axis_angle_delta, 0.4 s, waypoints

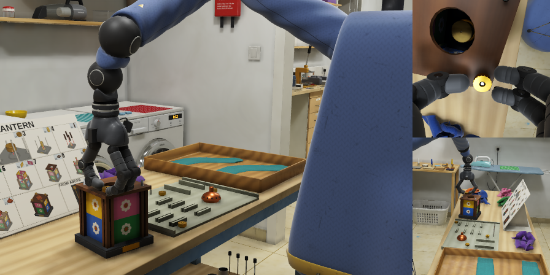R 612 191 157, 0 0 -100, -100 -3 0, 29, tips 0 -26 158, 15 25 160, -15 25 160. Camera -242 975 506, 58 -79 -19, -80 -59 2

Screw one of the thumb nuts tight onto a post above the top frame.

position: -0.1 0.1 0.0; rotation: 0.00 0.00 1.00 47.7; gripper: 2.9; thumb: 0.0 0.0 0.0; index: 0.0 0.0 0.0; middle: 0.0 0.0 0.0
